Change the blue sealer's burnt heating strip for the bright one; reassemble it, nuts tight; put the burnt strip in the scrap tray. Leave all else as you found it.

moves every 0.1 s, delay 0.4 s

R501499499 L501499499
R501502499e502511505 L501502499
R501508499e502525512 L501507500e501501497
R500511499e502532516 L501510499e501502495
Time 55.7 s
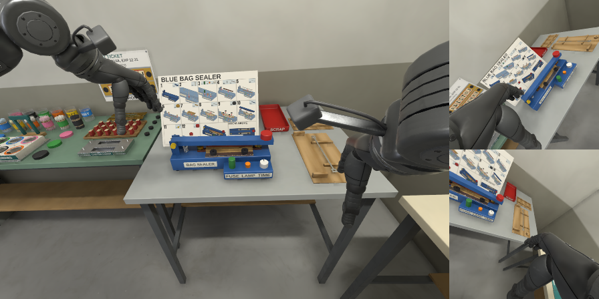C536 R548565306500600499540500592096t515488623i521606624m504606625r487607622l472604602e609524249 L448548352500600500460500408096t515512623i521394624m504394625r487393622l472396602e383526282 E525528

R500506499e501525513 L501505498e501501494
R500500498e500513507 L500500497e500500496
Re499504503
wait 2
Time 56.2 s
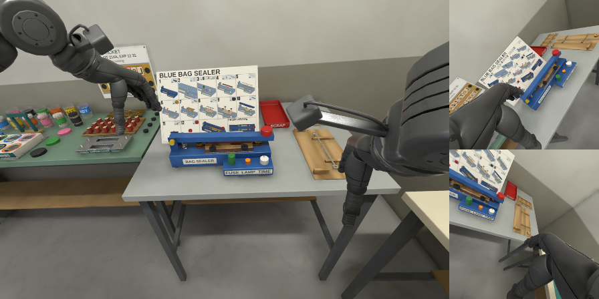C537 R547565304500600499540501592096t515488623i521606624m504606625r487607622l472604602e609531252 L447548350500600500460500408096t515512623i521394624m504394625r487393622l472396602e382523278 E525528

hold
B502501502
B510504508
L500498499 B521508517
B532512526
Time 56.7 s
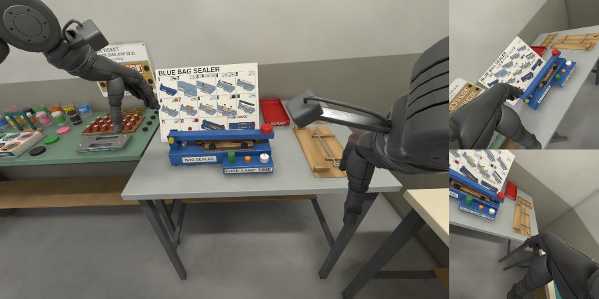C537 R546564304500600499540500592096t515488623i521606624m504606625r487607622l472604602e609532253 L447548350500600500460500408096t515512623i521394624m504394625r487393622l472396602e382523277 E525528

L501502505 B541516534
B549520541
B555523547
B560525551
B562526553
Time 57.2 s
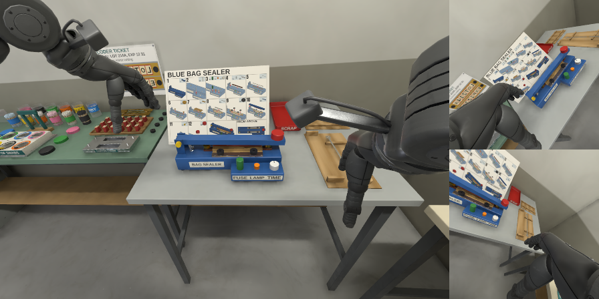C537 R546564305500600500540500592096t515488623i521606624m504606625r487607622l472604602e609532254 L447547351500600500460500408096t515512623i521394624m504394625r487393622l472396602e382523278 E525528

B562526552
B561526551
B557524548
B552521545
B544518538
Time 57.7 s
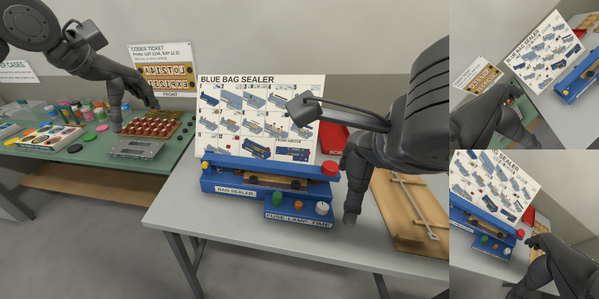C537 R546564304500600499540501592096t515488623i521606624m504606625r487607622l472604602e609531247 L447548350500600500460500408096t515512623i521394624m504394625r487393622l472396602e383523276 E525528

B536514531
B526510521
B516506513
hold
hold
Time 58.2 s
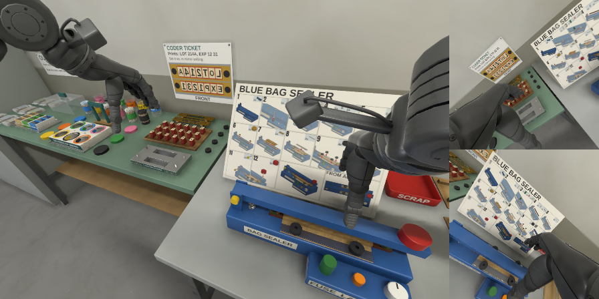C537 R546564303500600499540501592096t515488623i521606624m504606625r487607622l472604602e609531249 L447547349500600500460500408096t515512623i521394624m504394625r487393622l472396602e382523275 E525528

hold
hold
hold
hold
hold
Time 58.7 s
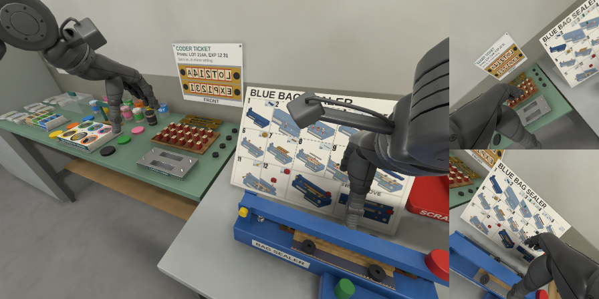C537 R547564304500600500540500592096t515488623i521606624m504606625r487607622l472604602e609531253 L447547350500600500460500408096t515512623i521394624m504394625r487393622l472396602e382523277 E525528

hold
hold
Li499500500m500504500
Li498500500m500524497r500516501l500505502
Li496500500m501550480r500543492l502529507
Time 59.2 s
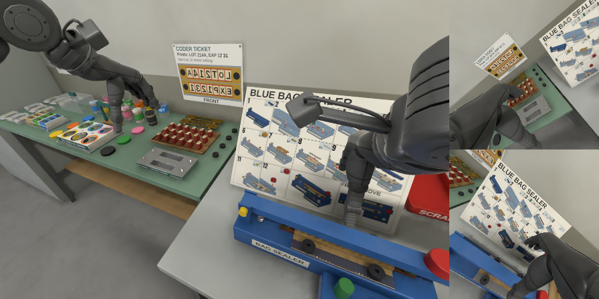C537 R546564304500600499540501592096t515488623i521606624m504606625r487607622l472604602e609532253 L447547350500600500460500408096t515512623i521394624m504394625r487393622l472396602e382522277 E525528

Li495500500m502555456r502562465l506558491
Lm502534457r503548448l507558463
Lm501512473l505533455
Lm500503492l501507467
Lm500501495r500500495l500500489
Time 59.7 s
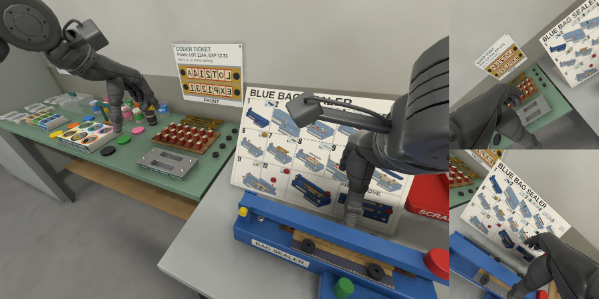C537 R547564304500600499540500592096t515488623i521606624m504606625r487607622l472604602e609532253 L447547350500600500460500408083t515512623i518395624m505433614r487425619l473415608e382522277 E525528

Lr500499495l500500495
Ri499500500m500496500
Ri497500500m500476497r500484501l500495502 Lr500500498
Ri496500500m501449480r500456492l502471507 Lr500500499
Ri495500500m502445456r502438465l506442491
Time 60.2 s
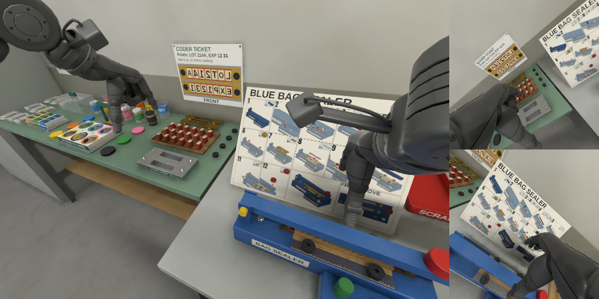C537 R546564304500600499540500592096t515488623i521606624m504606625r487607622l472604602e609532253 L447547350500600500460500408071t515512623i515396624m506456575r490460569l479462562e382522277 E525528

Rm502466457r503452448l507442463
Rm501488473r502478458l505467455
Rr501497480l501493467
Rm500499495r500500495l500500489
Rr500500498l501500498
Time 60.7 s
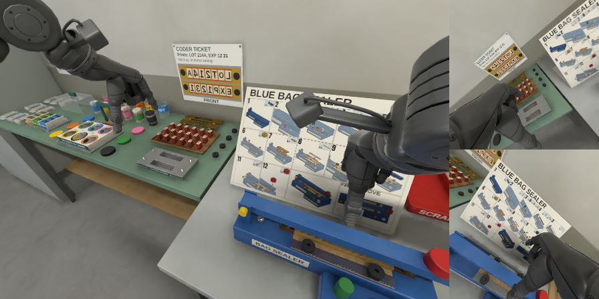C537 R546564304500600499540500592074t515488623i516605624m505549594r488550601l475557603e609532253 L447547350500600500460500408071t515512623i515396624m506456575r490460566l478461560e382522277 E525528

Rr500501497l501500498
Rr500501497l500501497
Rr500500498l500500498
Rr500500499l500500499
hold
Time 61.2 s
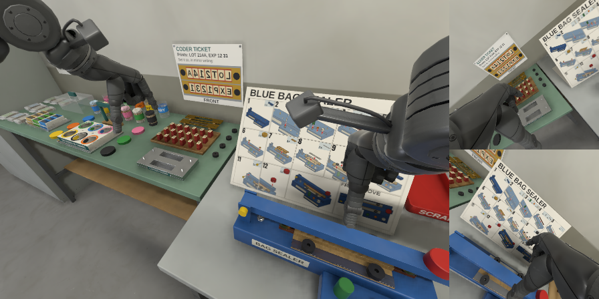C537 R546564304500600499540500592072t515488623i515605624m506544575r490540569l479539562e609531253 L447547350500600500460500408071t515512623i515396624m506456575r490460566l478461560e382522277 E525528

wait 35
E495502
E474511
E443524
E414536
E401542
L501499499 E411538
E439526
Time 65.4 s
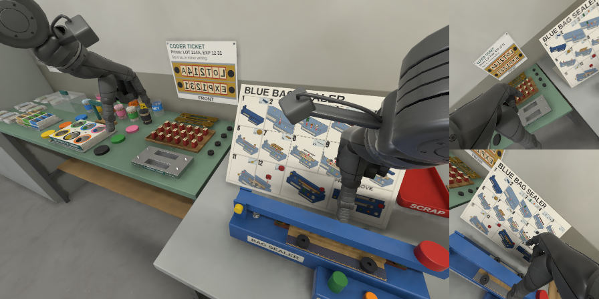C539 R543564306500600499536500593072t515488623i515605624m506544575r490540566l479539560e608531258 L441547347500600500464500407071t515512623i515396624m506456575r490460566l478461560e380522271 E522529

hold
hold
hold
hold
hold
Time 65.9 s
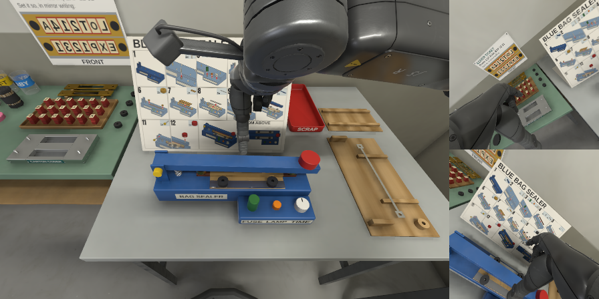C550 R506559318501600500493500600072t515488623i515605624m506544575r490540566l479539560e585527302 L397543313500600500507500400071t515512623i515396624m506456575r490460566l478461560e373518218 E497540

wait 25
L499499498500499500500
L498499496500499499500
L496499495500498498500
L495500494501497498500e498505493
L494501493501497498500e498506491
L493502491501497497500e498508491
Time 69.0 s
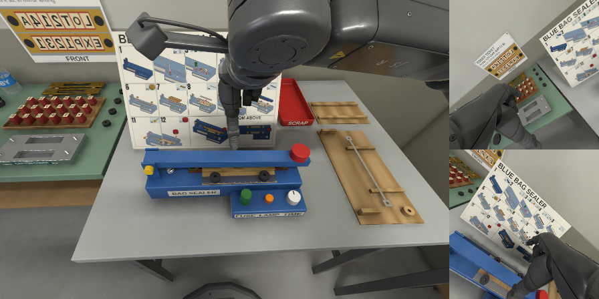C550 R505559318501600500492500600072t515488623i515605624m506544575r490540566l479539560e584527303 L395543311501600500510500400071t515512623i515396624m506456575r490460566l478461560e372519216 E496540

L492503491500496497500e496512492
L493503491500496496500e496513492
L494504491500496496500e495515492
L494506490500496495500e495517492
L495507491501496494500e496517493
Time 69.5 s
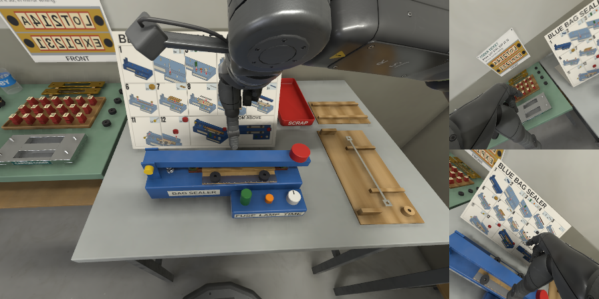C550 R505559318501600500492501600072t515488623i515605624m506544575r490540566l479539560e584527303 L391544308505600501514501401071t515512623i515396624m506456575r490460566l478461560e371521212 E496540

R501500499 L498508492501497494500e496519495
L500508494500498494500e495521498
L503508496500499494500e495521501
L506509498500499494500e496521504
L509509499500500495500e496522506
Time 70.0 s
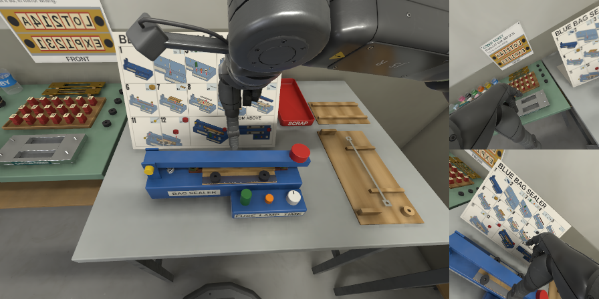C550 R505559318501600499492501600072t515488623i515605624m506544575r490540566l479539560e584527303 L388548303515599503522500402071t515512623i515396624m506456575r490460566l478461560e369532208 E496540

L512507500499501495500e496521509
L515505502499502495500e496519512
L518505504499503496500e497516515
L521503506500503497500e498513517
L522501506500504498500e499510518
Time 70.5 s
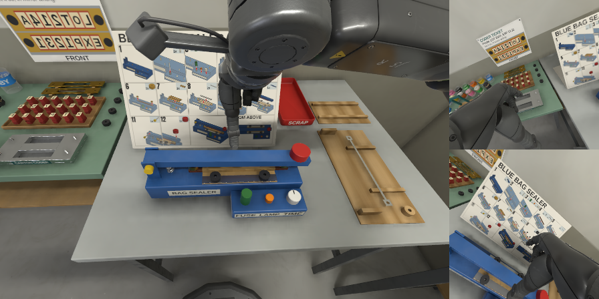C550 R505559318501600500492500600072t515488623i515605624m506544575r490540566l479539560e584527303 L392553303526597504523498403071t515512623i515396624m506456575r490460566l478461560e367543210 E496540

Re499499501 L524498506500504499500e499508520
L524497505500505501500
L525496505500505502500
L525495505499505503500
L524492505500504503500e503498526
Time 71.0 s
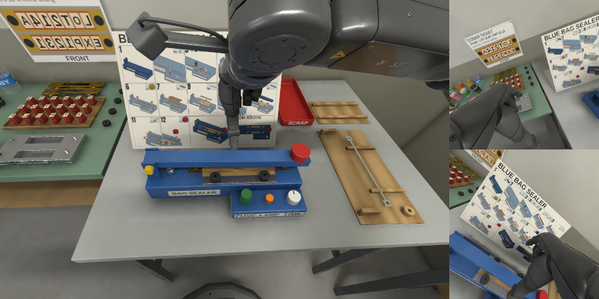C550 R505560319501600500492500600072t515488623i515605624m506544575r490540566l479539560e584527303 L401555306531595501517496402071t515512623i515396624m506456575r490460566l478461560e366549217 E496540

L522491504500504504500e501480512
Re499501502 L521489501500503506500e501471503
L520488500501503507500e502474508
Re499500501 L518490500501503507500e504481510
L515492500501502506500e505486511
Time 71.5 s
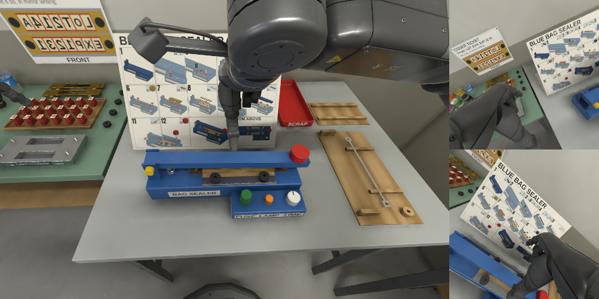C550 R505560319501600499492501600072t515488623i515605624m506544575r490540566l479539560e584527303 L413553309527596498509495401071t515512623i515396624m506456575r490460566l478461560e367553232 E496540

L513491500501501506500e505485510
L512490499501501507500e504485508
L510491497501500507500e504486507
L508492497501500506500e505486506
L506492498501500505500e504485502
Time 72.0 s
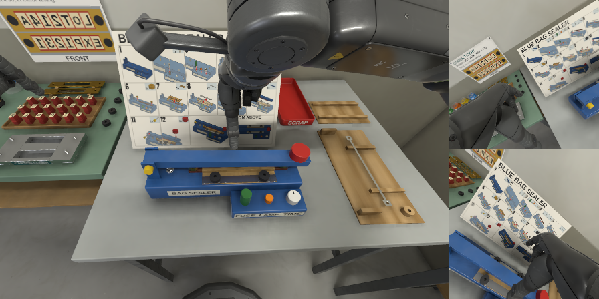C550 R504560318501600500492501600072t515488623i515605624m506544575r490540566l479539560e584527303 L421548310514599498505497400071t515512623i515396624m506456575r490460566l478461560e368540238 E496540

L505494498501500505500e503489502
L504494498501500504500e503491502
L504496498500500503500e502494502
L502496499500499502500e502494501
L502497499
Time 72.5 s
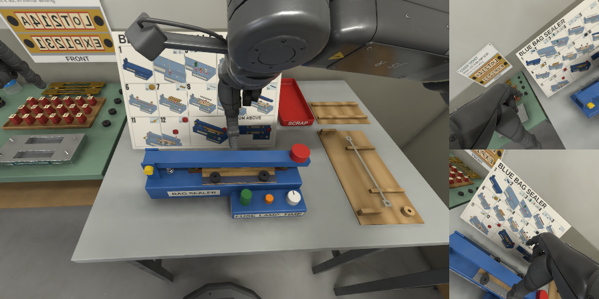C550 R504560318501600500492500600072t515488623i515605624m506544575r490540566l479539560e584528303 L424545309505600499505499400071t515512623i515396624m506456575r490460566l478461560e370534240 E496540

L502498499501500501500
hold
hold
hold
hold
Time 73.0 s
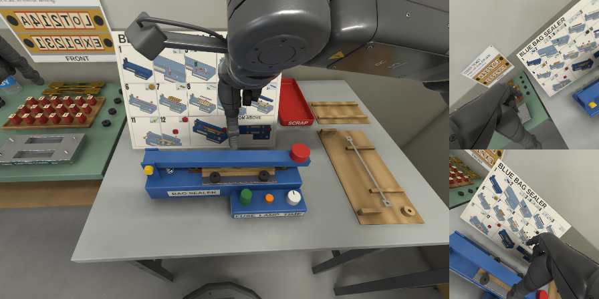C550 R504559318501600500492500600072t515488623i515605624m506544575r490540566l479539560e584527303 L425544309500600499506499400071t515512623i515396624m506456575r490460566l478461560e371530240 E496540

hold
L502497498
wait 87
R513501500500511500500t500503501i500491502 L508499499500500503500t500497501i500503501
R527502501500523500500t500509502i500486502e513473485 L515499499500500506500t500491501i500509501
R542504503500528500500t500511501i500484501e522462475 L524499500500500508500t500489501i500512501
R551504503500529500500t500511500i500488500e529466471 L531498500500500509500t500489501i500509500
